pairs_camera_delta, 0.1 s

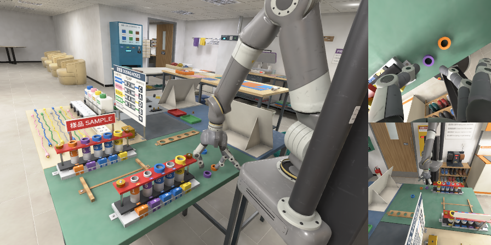R 115 188 859, -8 93 37, 100 7 4, 47, tips 0 -36 176, 30 119 162, 0 34 178, -30 125 157. Base. Camera 1347, 8 -93 -37

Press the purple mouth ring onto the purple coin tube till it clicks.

position x=+0 y=+0 z=+0 rotation rx=+0.0 ry=-0.1 rz=+0.1 grip=-1 thumb thumb_x=+0 thumb_y=+0 thumb_z=+0 index index_x=+0 index_y=+6 index_z=-6 middle middle_x=+0 middle_y=+0 middle_z=+0 ring ring_x=+0 ring_y=+0 ring_z=+0 | base forward=+0 left=+0 turn_left=+0.0
